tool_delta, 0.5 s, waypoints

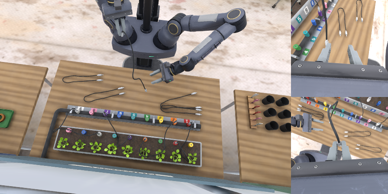R -76 631 541, 12 93 -35, -95 0 -32, 10. L 89 949 473, -78 61 -12, -15 0 99, 44. Base. Camera 1957, 4 94 35, 100 -5 0

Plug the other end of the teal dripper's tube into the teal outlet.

R500500500500500500490 L500500500500500500500 B500500500
